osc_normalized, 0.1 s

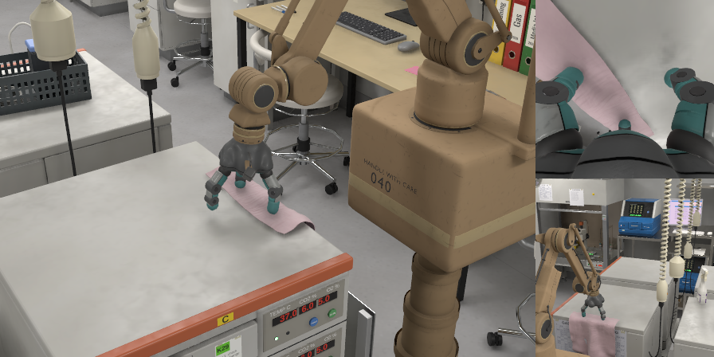R 576 -9 1187, 13 0 -99, 50 -87 7, 111, tips 0 -67 120, 56 33 120, -57 33 120. Camera 1254 1091 1957, -48 -72 -49, -83 56 0

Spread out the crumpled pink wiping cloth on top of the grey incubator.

[0.079, -0.001, -0.005, 0.014, 0.007, -0.007, -0.67, 0.000, 0.000, 0.000, 0.000, 0.000, 0.000, 0.000, 0.000, 0.000]
